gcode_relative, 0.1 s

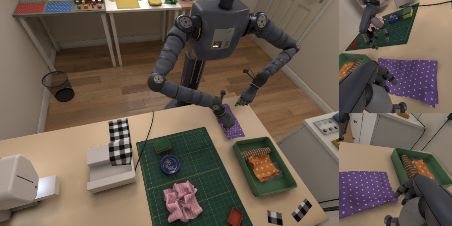R 474 -40 846, -11 12 -99, 68 73 1, 25, tips 15 19 124, 15 74 125, 6 43 74, -10 40 66, -21 40 60. L 340 131 846, -11 -11 -99, -62 78 -2, 25, tips 15 -19 124, 15 -74 125, 6 -43 74, -10 -40 66, -22 -39 59. Base. Camera 874 -573 1677, -54 23 -81, 28 96 8

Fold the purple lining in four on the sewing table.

T1 G91 G1 X-4.1 Y0.5 Z1.0 A0.7 B0.0 C-2.4 S25.0
T2 G91 G1 X3.6 Y4.6 Z1.2 A-0.6 B0.5 C2.1 S24.5
